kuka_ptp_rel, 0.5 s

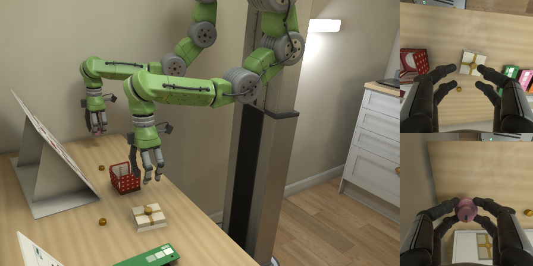R joints 13 0 28 67 39 -116 -73, 492 -294 75, 1 0 -100, -14 99 0, 22, tips 19 -19 145, 18 19 145, -18 18 145, -18 -19 145. L joints -3 -23 60 61 130 124 57, 450 207 128, -2 12 -99, -14 98 12, 37, tips 18 27 146, 18 -26 146, -18 -26 146, -18 26 146. Torso joints 830. Base. Camera 725 1001 625, -44 -80 -39, -89 46 6

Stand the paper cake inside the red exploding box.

R: PTP_REL {A1 -5.98, A2 -4.85, A3 7.03, A4 3.23, A5 5.01, A6 -8.47, A7 10.99}
R: GRIP(6.8)
L: PTP_REL {A1 -0.06, A2 0.08, A3 -0.03, A4 -0.07, A5 -0.03, A6 0.02, A7 0.04}
